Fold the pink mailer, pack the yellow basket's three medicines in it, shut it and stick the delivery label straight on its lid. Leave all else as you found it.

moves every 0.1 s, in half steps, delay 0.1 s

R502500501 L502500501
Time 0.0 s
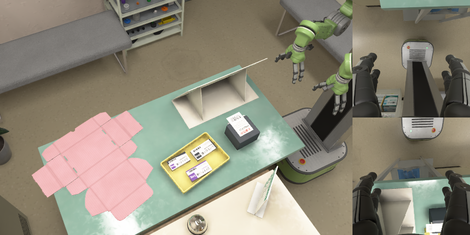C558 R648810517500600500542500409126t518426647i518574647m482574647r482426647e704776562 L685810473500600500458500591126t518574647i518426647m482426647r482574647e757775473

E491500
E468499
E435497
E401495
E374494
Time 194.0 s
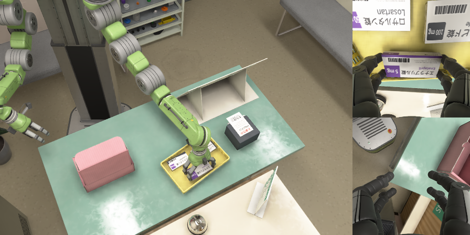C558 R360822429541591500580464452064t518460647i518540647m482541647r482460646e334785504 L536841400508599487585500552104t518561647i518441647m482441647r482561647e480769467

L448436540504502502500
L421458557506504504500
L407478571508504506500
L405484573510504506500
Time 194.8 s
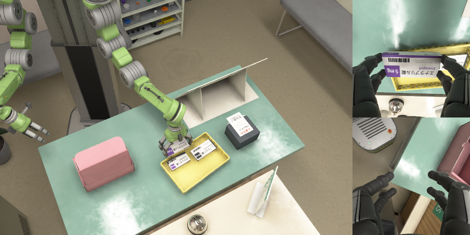C558 R360822429541591500580464452064t518460647i518540647m482541647r482460646e334785504 L505827423504600494588499547104t518561647i518441647m482441647r482561647e457785489

L394492553510502506500
L388496537508502506500
L382500523508502506500
L382500513508500506500
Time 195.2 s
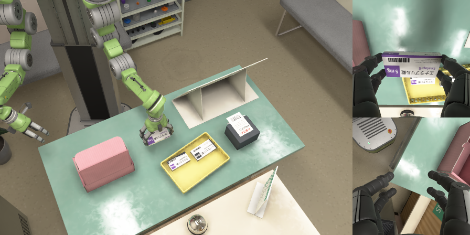C558 R359822429541591500580464452064t518460647i518540647m482541647r482460646e334785504 L482825433501600499589499546104t518561647i518441647m482441647r482561647e445784499

L382500493504500504500
L384500475500500502500
L388500459496500500500
L390500451494500500500
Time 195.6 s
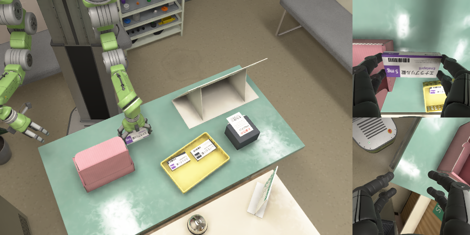C558 R359822429541591500580464452064t518460647i518540647m482541647r482460646e334785504 L458825431500600501589499546104t518561647i518441647m482441647r482561647e438782501

L393500445492500498500
L397502443488500496500
L411504437486500496500
L431512433484500496500
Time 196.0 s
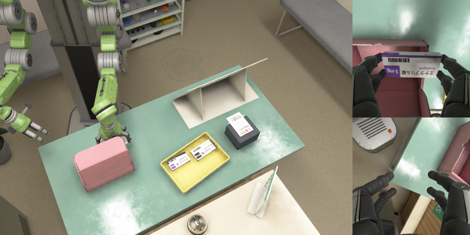C558 R359822429541591500580464452064t518460647i518540647m482541647r482460646e334785504 L437826419503600495589499546104t518561647i518441647m482441647r482561647e433782496

L459530436486500496500
L481550446488500496500
L496566466t500491501i500513501r500484502
L502574486
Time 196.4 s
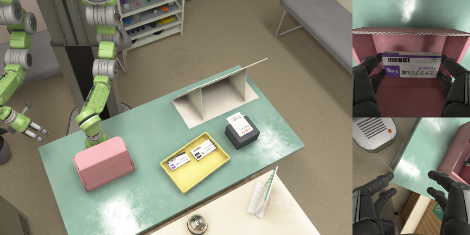C558 R359822429541591500580464452064t518460647i518540647m482541647r482460646e334785504 L429833406507599487589500546104t518561647i518441647m482441647r482561647e431787489

L504566498
L502550502
L500534502
L500524502
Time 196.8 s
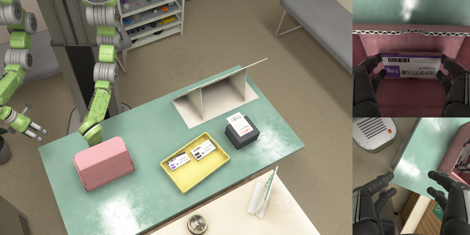C558 R359822429541591500580464452064t518460647i518540647m482541647r482460646e334785504 L430846405507599487589500546104t518561647i518441647m482441647r482560647e431791490

L500512502
hold
hold
hold
hold
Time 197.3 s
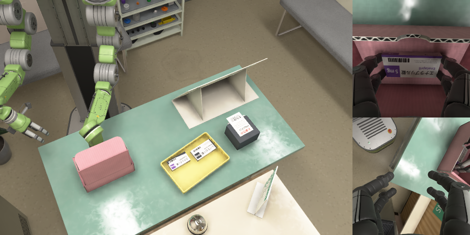C558 R359822429541591500580464452064t518460647i518540647m482541647r482460646e334785504 L430848405507599486589500546104t518561647i518441647m482441647r482560647e431791490

L502500502
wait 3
Lt500496500i500507501m500508501r500492501
Lt500501500i500500501m500500501r500500501
Li500499500m500499500r500501500
L500500502t500501500i500498500m500499500r500501500
Lt500501500i500498500m500499500r500501500
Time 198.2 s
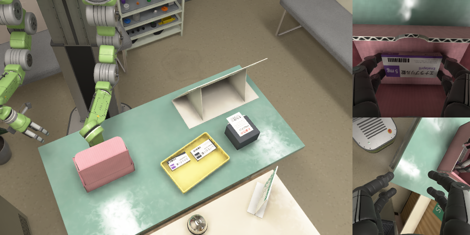C558 R359822429541591500580464452064t518460647i518540647m482541647r482460646e334785504 L430848405506599486589501546108t518563647i518439647m482439647r482562647e431791490

Lt500502500i500498500m500498500r500502500
Lt500505500i500495500m500495500r500505500
Lt500503500i500494500r500504500
Li500494500r500501500
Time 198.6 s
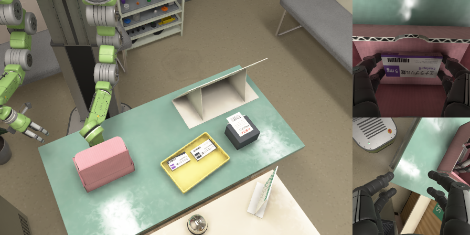C558 R359822429541591500580464452064t518460647i518540647m482541647r482460646e334785504 L430849405506599486589501546115t518566647i518435647m482435647r482566647e431792491

Li500499500
Lr500499500
Li500502500
L500484502
L500458504502500500500
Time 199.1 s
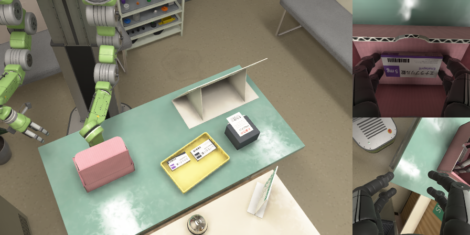C558 R359822429541591500580464452064t518460647i518540647m482541647r482460646e334785504 L430848405507599486589500546118t518567647i518433647m482433647r482566647e431791490

L500452504
L500472502
hold
hold
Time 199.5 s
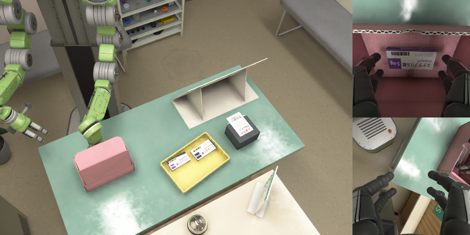C558 R359822429541591500580464452064t518460647i518540647m482541647r482460646e334785504 L430842405507599487589500546118t518567647i518433647m482433647r482566647e431789490

L494466514502500502500t500498500i500502500m500502500r500498500
L490434528504500504500t500492500i500508500m500508500r500492500
L500424542506500504500t500489500i500511500m500511500r500489500
L516434552510500504500t500490500i500511500m500511500r500489500
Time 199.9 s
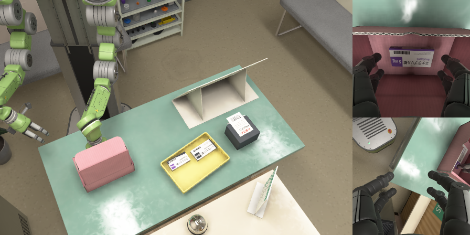C558 R359822429541591500580464452064t518460647i518540647m482541647r482460646e334785504 L429833408505599489589501546108t518562647i518438647m482438647r482561647e431785492

L551458560512500504500t500493500i500511500m500511500r500489500
L585480565512500506500t500495500i500511500m500511500r500489500
L603494565512500506500t500495500i500511500m500511500r500489500
L609496563512500504500t500494500i500510500m500510500r500490500
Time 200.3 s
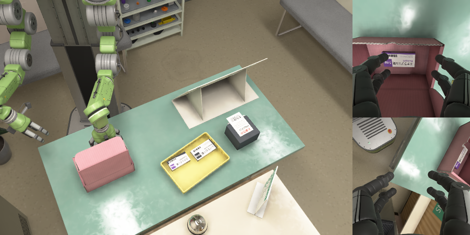C558 R359822429541591500580464452064t518460647i518540647m482541647r482460646e334785504 L441826421501600496589501546085t518552647i518452647m482452647r482548647e435782499

L609498561510500504500t500492500i500505500m500505500r500496500
L609500557508498502500t500492500i500504500m500504500r500497500
L614500541504486498500t500500499i500506499m500506499r500494499
L618500523502474496500t500488499i500524496m500524496r500476496
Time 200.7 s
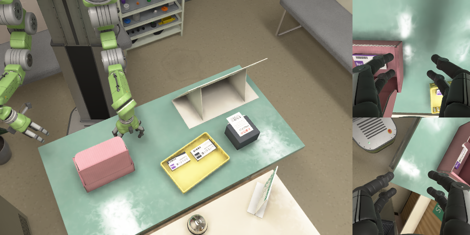C558 R359822429541591500580464452064t518460647i518540647m482541647r482460646e334785504 L463826433498600501588501547069t518543647i518459647m482459647r482541647e441781502

L620500505498462494500t500497500i500499500m500499500r500499500
L618500493496454492500i500494501m500494501r500506501
L612502487496446490500
L600504487496442490500t500501500m500495500r500506500
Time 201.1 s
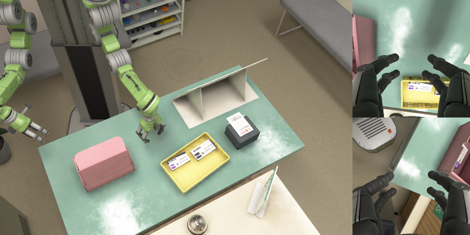C558 R359822429541591500580464452064t518460647i518540647m482541647r482460646e334785504 L488826433501600500572499570061t518540647i518463647m482463647r482537647e449780496

L588506489496440490500
L578506491498442492500
L572508491498442492500
L572508491498440492500
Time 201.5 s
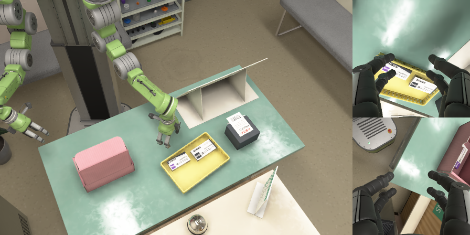C558 R359822429541591500580464452064t518460647i518540647m482541647r482460646e334785504 L506828430506600501537497593064t518540647i518460647m482460647r482540647e458778490

L572508489498440492500
L572508489498440494500
L570508489498442494500
L572508491498442492500
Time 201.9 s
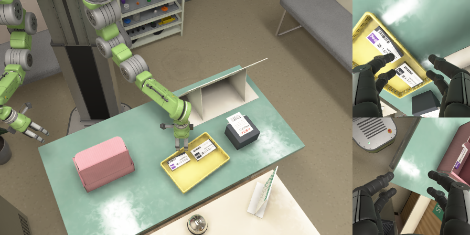C558 R359822429541591500580464452064t518460647i518540647m482541647r482460646e334785504 L521830428508600504495497600064t518540647i518460647m482460647r482540647e467774483

L572508491498442492500
L570508491498442494500
L562506491498448494500
L550504492498458494500
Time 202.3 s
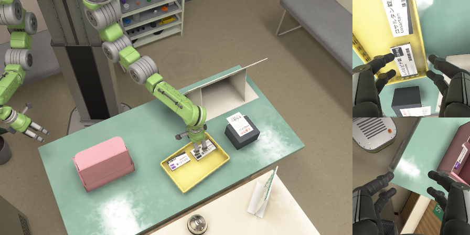C558 R360822429541591500580464452064t518460647i518540647m482541647r482460646e334785504 L536832426510599508456497590064t518540647i518460647m482460647r482540647e478767476

L528500494498474494500
hold
L498498502
hold
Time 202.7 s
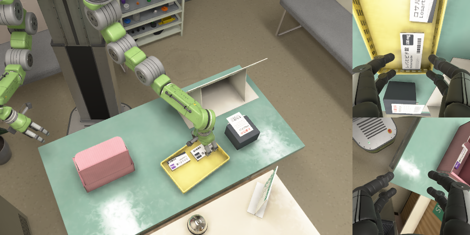C558 R360822429541591500580464452064t518460647i518540647m482541647r482460646e334785504 L542833425511599509442499582064t518540647i518460647m482460647r482540647e480765475

hold
hold
hold
hold
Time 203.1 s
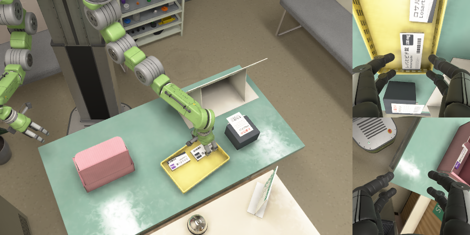C558 R360822429541591500580464452064t518460647i518540647m482541647r482460646e334785504 L542833425511599508443500582064t518540647i518460647m482460647r482540647e480765475

L496496502
hold
hold
L498498502
L498510502
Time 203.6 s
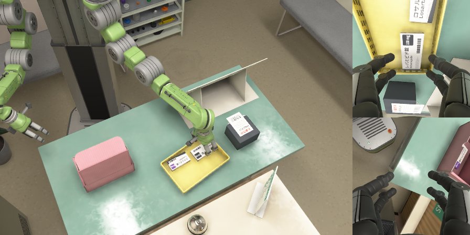C558 R359822429541591500580464452064t518460647i518540647m482541647r482460646e334785504 L541833425511599508443500582064t518540647i518460647m482460647r482540647e480765475

L498530502
L496546502500498500500
L496550502
L498540502
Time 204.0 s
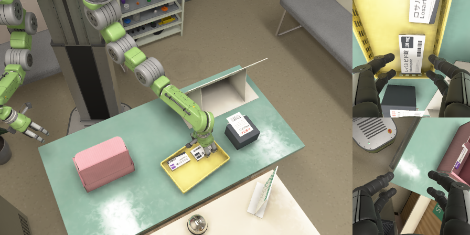C558 R360822429541591500580464452064t518460647i518540647m482541647r482460646e334785504 L541840425511599509442499581064t518540647i518460647m482460647r482540647e481768474

L498528502
L498518502498500500500
L498516502
L500510498
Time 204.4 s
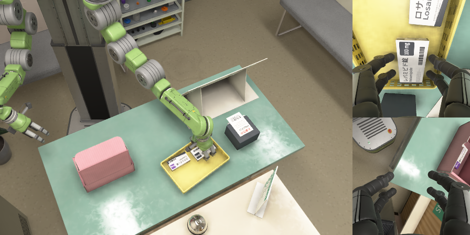C558 R360822429541591500580464452064t518460647i518540647m482541647r482460646e334785504 L541846425511599508442499581064t518540647i518460647m482460647r482540647e481770474

L504504492
L506502490
L502504498
L496504504
